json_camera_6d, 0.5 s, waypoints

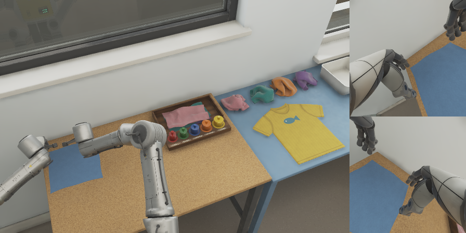R -432 138 1550, 2 68 73, -37 -67 64, 75, tips 11 5 134, 25 96 135, 6 96 135, -11 97 131. L -603 180 1517, 1 68 73, 37 68 -64, 75, tips 11 -5 134, 25 -96 135, 6 -97 135, -12 -97 132. Base. Camera 1338, -2 -68 -73
{"right": {"position": [-0.432, 0.138, 1.550], "rotation": [-0.929, 0.280, -0.240, -0.368, -0.673, 0.642], "gripper": 0.075, "thumb": [0.011, 0.005, 0.134], "index": [0.025, 0.096, 0.135], "middle": [0.006, 0.096, 0.135], "ring": [-0.011, 0.097, 0.131]}, "left": {"position": [-0.603, 0.180, 1.517], "rotation": [0.928, -0.280, 0.244, 0.371, 0.676, -0.637], "gripper": 0.075, "thumb": [0.011, -0.005, 0.134], "index": [0.025, -0.096, 0.135], "middle": [0.006, -0.097, 0.135], "ring": [-0.012, -0.097, 0.132]}, "base": [0.000, 0.000, 0.000]}

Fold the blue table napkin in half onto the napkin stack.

{"right": {"position": [-0.423, 0.138, 1.563], "rotation": [-0.926, 0.286, -0.245, -0.376, -0.670, 0.640], "gripper": 0.075, "thumb": [0.011, 0.005, 0.134], "index": [0.025, 0.096, 0.135], "middle": [0.006, 0.096, 0.135], "ring": [-0.011, 0.098, 0.131]}, "left": {"position": [-0.593, 0.186, 1.524], "rotation": [0.928, -0.280, 0.244, 0.371, 0.676, -0.637], "gripper": 0.075, "thumb": [0.011, -0.005, 0.134], "index": [0.025, -0.096, 0.135], "middle": [0.006, -0.097, 0.135], "ring": [-0.012, -0.098, 0.132]}, "base": [0.000, 0.000, 0.000]}
